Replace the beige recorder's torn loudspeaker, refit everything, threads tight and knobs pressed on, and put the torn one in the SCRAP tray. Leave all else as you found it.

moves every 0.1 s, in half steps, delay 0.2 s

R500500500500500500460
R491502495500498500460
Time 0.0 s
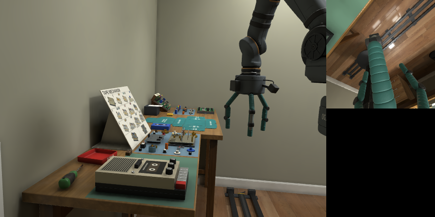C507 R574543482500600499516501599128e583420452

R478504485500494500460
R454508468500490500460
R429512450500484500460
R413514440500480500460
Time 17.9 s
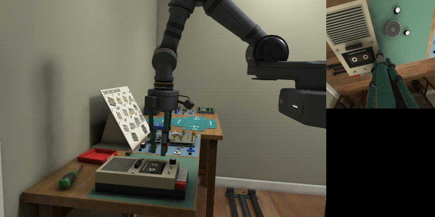C507 R501556464499600501465499594032e524429465

R521496482
R507500494
hold
hold
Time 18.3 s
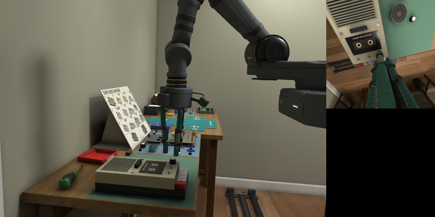C507 R509554457500600500465499594032e528424458

hold
R500514500
R501528498
R499532497
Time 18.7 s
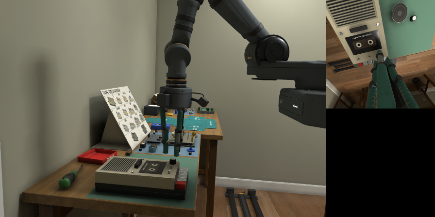C507 R509554457500600500465500594032e528424458

R498530499
R500518500
hold
hold
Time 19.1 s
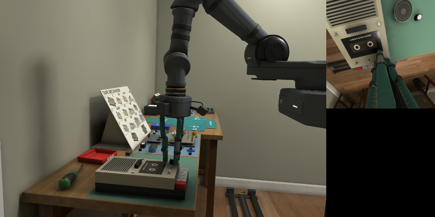C507 R509561457501600500465500594032e523429457

R500500500500500500477
hold
R500500500
hold
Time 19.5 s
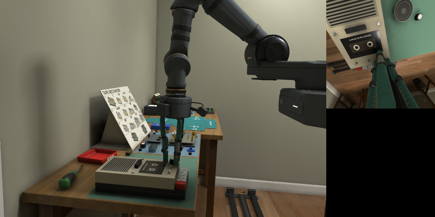C507 R509561457500600500465500594030e522430457

hold
hold
hold
hold
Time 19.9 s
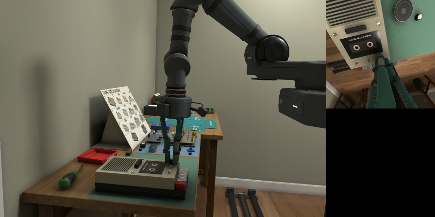C507 R509561457500600500465500594019e522430457

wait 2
R500494500
R500488500
R500480500
R500476500
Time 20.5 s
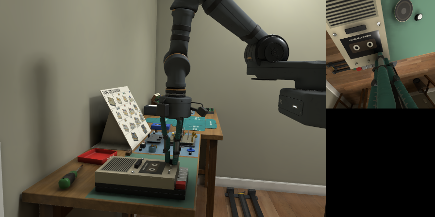C507 R509561457501600500465500594018e522430457

R500486500
hold
hold
R500500500
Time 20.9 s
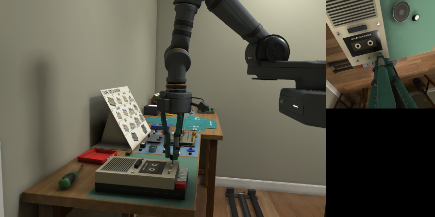C507 R509557457500600500465500594018e525427458

R500496500
R497480501
R489468507
R461478526
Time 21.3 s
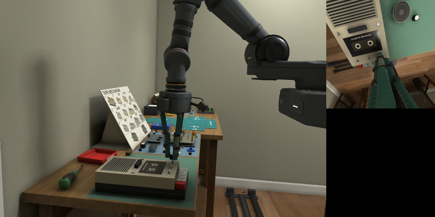C507 R509557457501600500465500594018e525427458

R427498548
R406516559
R400524563
R403524562
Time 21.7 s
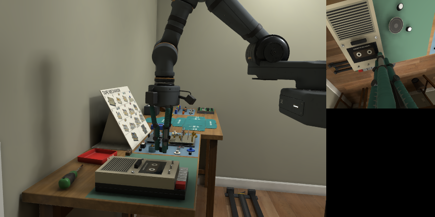C507 R498554464501600500465501594018e525426462

R403526560
R408538558
R419554551
R450570531
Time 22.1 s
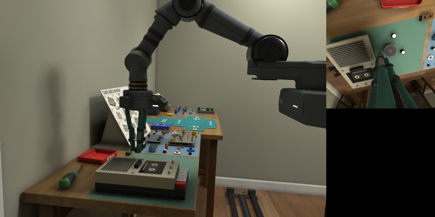C507 R477560477502600499465501594018e516440471

R481576510
R496558499
R499534497
hold
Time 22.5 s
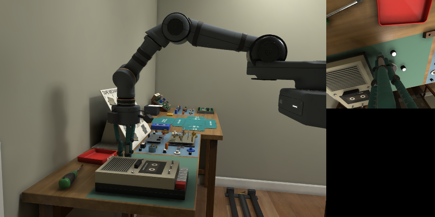C507 R468574483501600500465501594018e509458475

R500504500
hold
hold
R500500500500500500514
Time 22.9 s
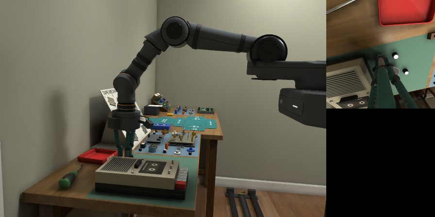C507 R468577483500600500465500594018e508461475

hold
hold
hold
hold
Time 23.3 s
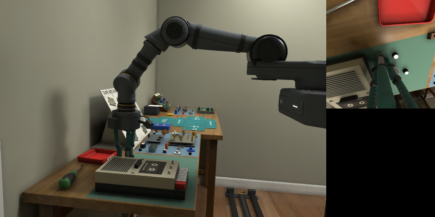C507 R468577483500600500465500594029e508461475

hold
R500484500
R500462500
R499432497500498500500
R495414492500492500517
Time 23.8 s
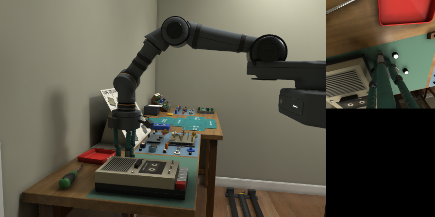C507 R468576483500600500465500594032e508460475

R478422468502466505500
R457446442505438510500
R443478424509422512500
R436498419513416511500
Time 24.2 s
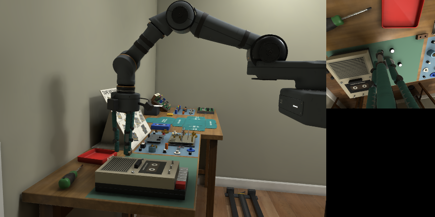C507 R465560480498600500454499589038e512448472

R437508417515414512500
R437508417517414513500
R437506417519414511500
R439506418522416510500
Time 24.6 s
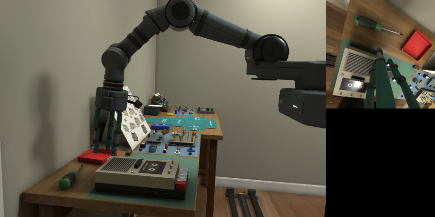C507 R452558463488599504412487545049e509450460

R439508422524418511500
R443508428523424508500
R458512451517448506500
R473516475511472506500
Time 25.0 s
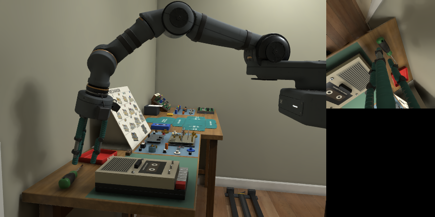C507 R438559446477597508404479480049e506457446

R488510493505488504500
R496502499
R500500500
hold
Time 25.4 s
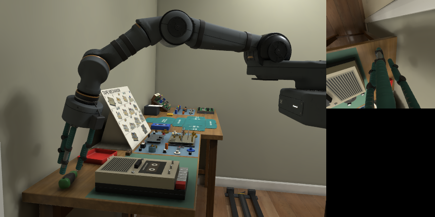C507 R432562438471595510414479453049e504464440

hold
hold
hold
R499514504499498497500
R496532505499496497500
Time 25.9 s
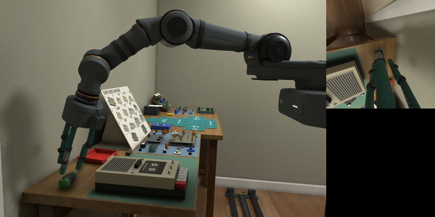C507 R432562438471595510414479453049e505464440

R492544505501496498500
R490546505500496500500
R490542505
R490532505
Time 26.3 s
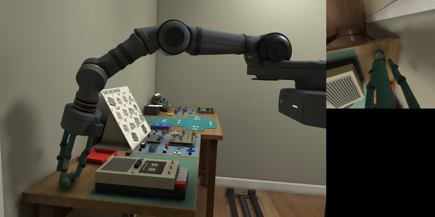C507 R431569439472596509415480451049e503470440

R493518502
hold
hold
R499498502500500500465
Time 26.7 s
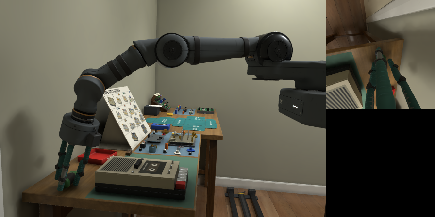C507 R429575440472596508416480450049e502479440

hold
hold
hold
hold
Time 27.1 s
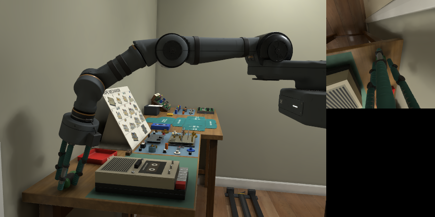C507 R429575440472596508416480450042e502479440

hold
hold
hold
R507482498
